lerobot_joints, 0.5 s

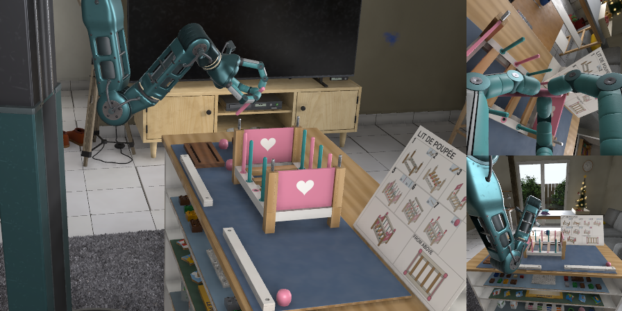R joints 7 0 141 46 -107 55, 475 63 297, 85 14 -51, 37 -84 39, 12, tips 0 -14 135, 12 7 135, -13 7 136. Torso joints 745. Base. Camera 466 -1671 795, -3 93 -36, 100 5 4
{"j1.pos": 7.0, "j2.pos": -0.2, "j3.pos": 140.8, "j4.pos": 46.1, "j5.pos": -106.8, "j6.pos": 55.4, "grip.pos": 8, "thumb_x.pos": 0.0, "thumb_y.pos": -14.3, "thumb_z.pos": 134.8, "index_x.pos": 11.9, "index_y.pos": 6.9, "index_z.pos": 135.1, "middle_x.pos": -12.9, "middle_y.pos": 7.4, "middle_z.pos": 135.6, "t1.pos": 744.9, "forward.pos": 0.0, "left.pos": 0.0, "turn_left.pos": 0.0}

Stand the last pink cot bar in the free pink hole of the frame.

{"j1.pos": 27.3, "j2.pos": -13.4, "j3.pos": 130.2, "j4.pos": 44.5, "j5.pos": -90.0, "j6.pos": -1.9, "grip.pos": 0, "thumb_x.pos": 0.0, "thumb_y.pos": -13.7, "thumb_z.pos": 134.4, "index_x.pos": 8.4, "index_y.pos": 5.2, "index_z.pos": 132.8, "middle_x.pos": -8.0, "middle_y.pos": 4.5, "middle_z.pos": 133.1, "t1.pos": 744.9, "forward.pos": -0.1, "left.pos": 0.0, "turn_left.pos": 0.0}
